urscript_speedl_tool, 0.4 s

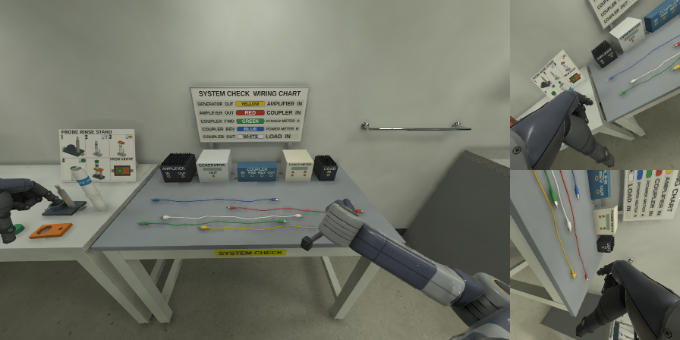R 299 443 367, 70 71 8, -11 0 99, 72, tips 15 -12 123, 15 106 124, 6 43 74, -10 40 66, -21 39 59. L -533 316 289, 0 100 0, 11 0 -99, 72, tips 15 12 123, 15 -105 124, 6 -43 74, -10 -40 66, -21 -39 60. Base. Head -6 32. Camera 584, 0 53 85, 100 0 0

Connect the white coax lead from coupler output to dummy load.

speedl(in_tool([0.001, -0.001, -0.004, 0.00, 0.00, 0.00]), a=5) # right
rq_move(70) # right
set_thumb([0.000, 0.010, 0.001]) # right
set_index([-0.001, -0.010, 0.000]) # right
set_middle([0.000, 0.000, 0.000]) # right
set_ring([0.000, 0.000, 0.000]) # right
set_little([0.000, 0.000, 0.000]) # right
speedl(in_tool([0.008, -0.002, 0.005, 0.00, -0.03, 0.00]), a=5) # left
rq_move(71) # left
set_thumb([0.000, -0.010, 0.001]) # left
set_index([-0.001, 0.010, 0.000]) # left
set_middle([0.000, 0.000, 0.000]) # left
set_ring([0.000, 0.000, 0.000]) # left
set_little([0.000, 0.000, 0.000]) # left
set_base([0.000, 0.000, 0.000])
set_head([0.00, 0.00])
